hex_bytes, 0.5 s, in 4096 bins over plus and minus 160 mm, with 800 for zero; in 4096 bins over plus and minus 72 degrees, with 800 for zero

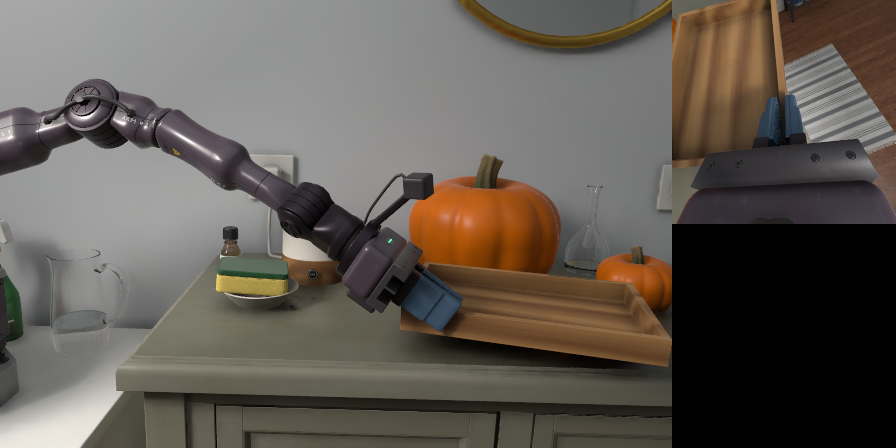R 119 203 550, 82 51 -25, -29 1 -96, 8. Camera 264, 1 20 98, 100 -2 0

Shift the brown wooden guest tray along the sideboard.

6C38B76317F07EE7FDFFF
